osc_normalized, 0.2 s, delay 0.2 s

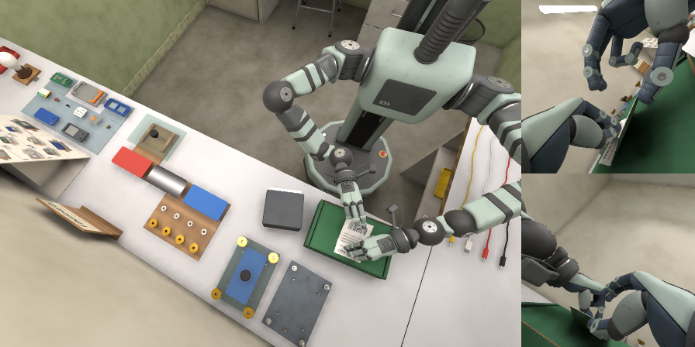R 561 -12 122, 71 55 -44, 55 -3 84, 37, tips 12 10 103, 20 60 105, 5 60 105, -8 34 54. L 639 -8 82, 41 -48 -78, -51 60 -62, 0, tips 13 -39 103, 21 -41 105, 4 -40 105, -9 -35 49. Base. Camera 740 -191 809, -29 -18 -94, -39 92 -6

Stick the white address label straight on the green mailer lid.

[-0.018, 0.000, 0.002, 0.000, 0.000, 0.000, 0.16, -0.004, 0.038, 0.007, 0.000, 0.000, 0.000, 0.000, 0.000, 0.000, 0.000, 0.000, 0.000, 0.002, 0.000, -0.004, 0.000, 0.000, 0.000, 1.00, 0.000, 0.000, 0.000, 0.000, 0.000, 0.000, 0.000, 0.000, 0.000, 0.000, 0.002, 0.007, 0.000, 0.000, 0.000]
